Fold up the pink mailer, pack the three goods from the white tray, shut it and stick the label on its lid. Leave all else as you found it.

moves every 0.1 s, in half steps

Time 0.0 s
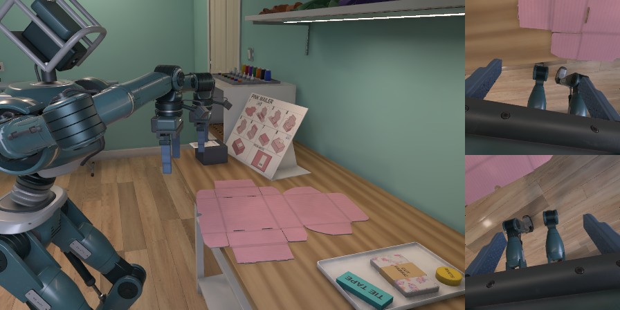C519 R461585479501600499497500400110e431542412 L474598562499600499497499400110e435555626

hold
R500496500 L500496500
R500484500e500484500 L500484500e500484500
R500470500e500468500 L500468500e500468500
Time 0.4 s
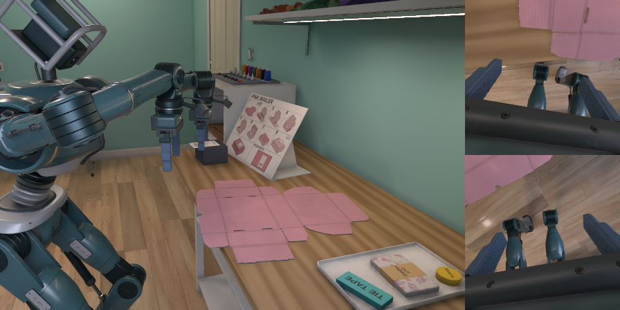C519 R461583479501600499497499400110e431541412 L474595562499600499497499400110e435554626

R500456500e500458500 L500456500e500458500
R500448500e499454502 L500448500e501454498
R500450500e499456502 L500452500e501456498
R500458500e500460500 L500458500e500460500
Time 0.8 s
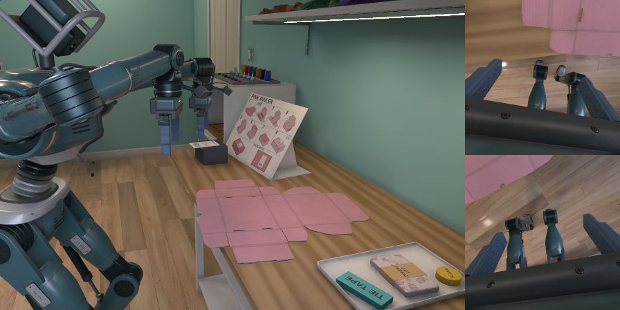C519 R460572479501600500497500400110e431531412 L474585562499600499497499400110e435544626

R500462500e500462500 L500462500e500462500
R500464500e500464500 L500464500e500462500
R500464500e500464500 L500466500e500464500
R500464500e500464500 L500464500e500464500
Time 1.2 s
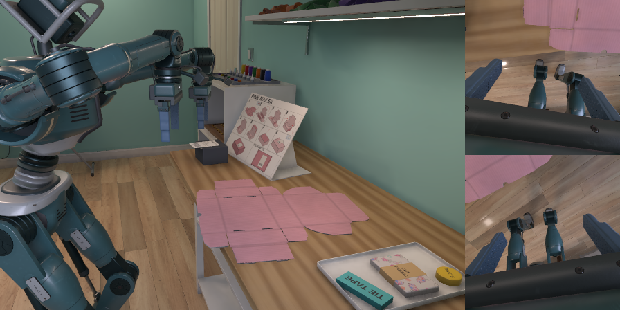C519 R461564479501600500497500400110e431523412 L474577562499600499497499400110e435536626

R500466500e500464500 L500466500e500466500
R500466500e500464500 L500464500e500464500
R500466500e500464500 L500464500e500464500
R500470500e501466498 L500470500e500466500
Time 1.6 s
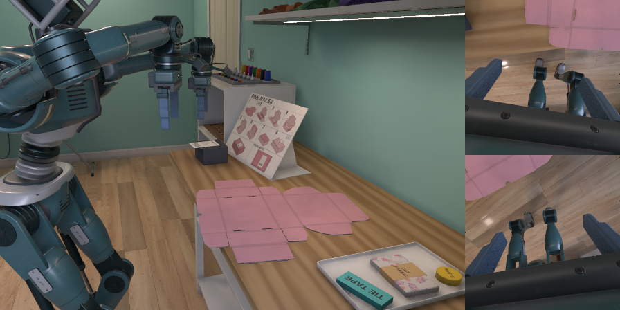C519 R460557479501600499497499400110e431515412 L474569562499600499497499400110e435528626

R500484500e501476498 L500486500e499476502
hold
hold
L500498500
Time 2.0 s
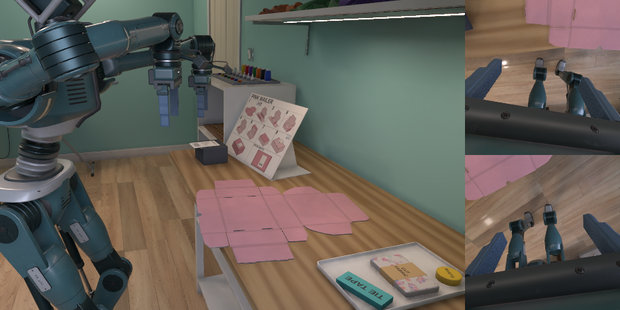C519 R461556479501600499497499400110e431512412 L474569562499600499497499400110e435526626

hold
hold
R499500502
R496500507503504503500
R492504516509508505500
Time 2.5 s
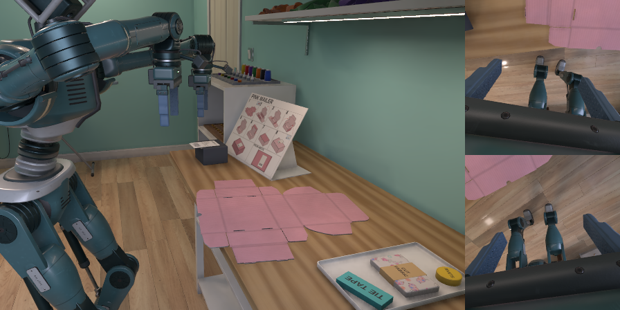C519 R460556480500600500496500400110e431512412 L474568562499600499497499400110e435525626

R486506527515512507500e500504497
R481506536521516512500e498502496
R473504545524522518500e500504497
R467502556528528523500e500508497
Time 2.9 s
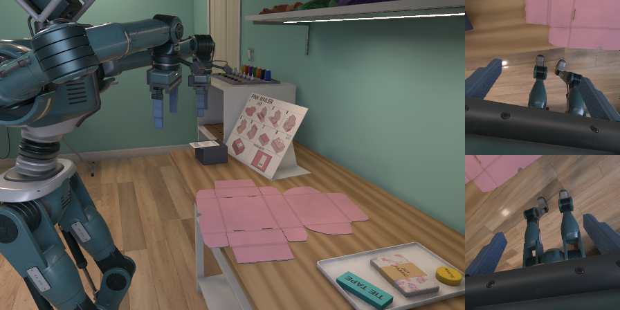C519 R456557487493599515483513402110e431513411 L474568562499600499497499400110e435525626

R462498565531534528500e500508497
R461490572536540535500e499512494
R459480578537546543500e501514496
R459470581538552552500e499516494
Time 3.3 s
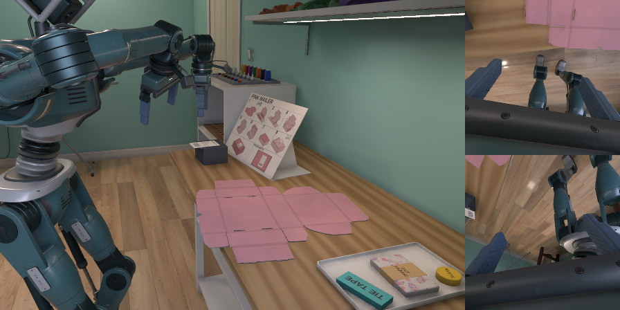C519 R448555502477587543451528417110e431516410 L474568562499600499497499400110e435525626

R467458581537558559500e498516493
R475444581537562569500e498514493
R487434575535564580500e499516494
R505428569534568590500e498522490
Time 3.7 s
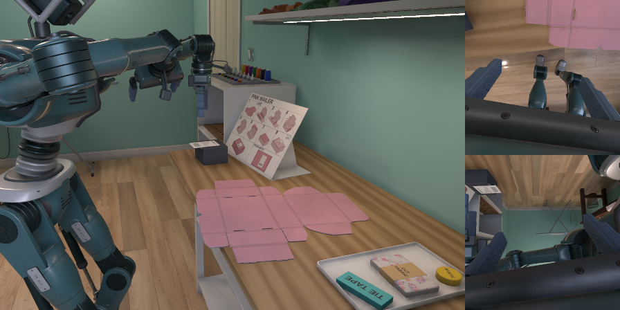C519 R442544520468557576411509455110e431518409 L474568562499600499497499400110e435525626

R524426562532570599500e498524490
R543430548530570608500e496520492
R564440532527568615500e496518492
R584456517527566621500e496518492
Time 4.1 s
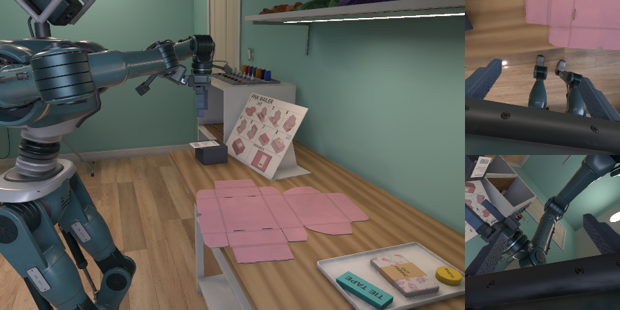C519 R451530530485517597418442498110e430522408 L474568562499600499497499400110e435525626

R597476502528566627500e496522492
R604504487525566630500
R605532473527566631500
R600560461525566630500
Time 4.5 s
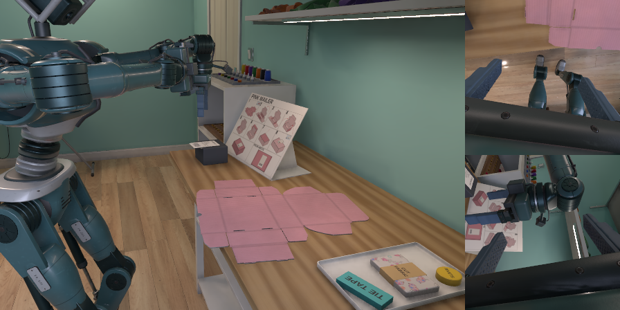C519 R472529528527502596502400502110e429526406 L474568562499600499497499400110e435525626

R587586448525568627500
R566606438523568623500e495518496
R542622433520568617500e495514496
R519630427517570612500e494512492
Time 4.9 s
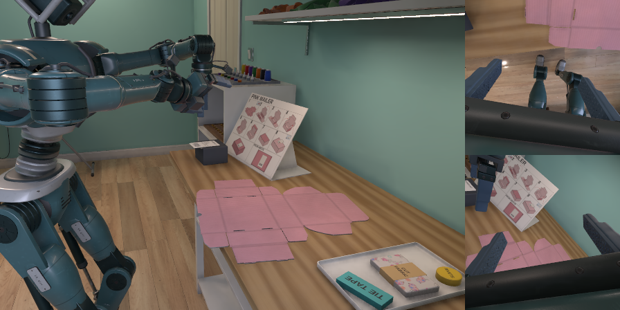C519 R487551516558528576573442465110e428531404 L474568562499600499497499400110e435526626

R493636424512570605500e495514493 Le500498500
R470630423505570598500e495512496 Le500496500
R450622425500568591500e498512496
R435608428497564583500
